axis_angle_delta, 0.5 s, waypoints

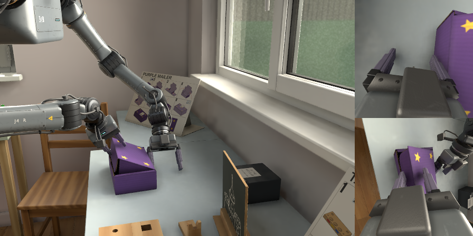R 259 15 114, 30 52 -80, 85 22 47, 47. L 437 29 21, 15 -63 -76, -97 -24 1, 93. Base. Camera 453 -1025 525, 2 96 -29, 100 -2 -1

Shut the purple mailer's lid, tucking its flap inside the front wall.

right position: -1.0 0.0 -1.4; rotation: -0.27 0.96 0.00 8.1; gripper: 7.0
left position: -0.3 0.1 0.1; rotation: 0.56 -0.17 0.81 0.5; gripper: 9.4
base: 0.0 0.0 0.0
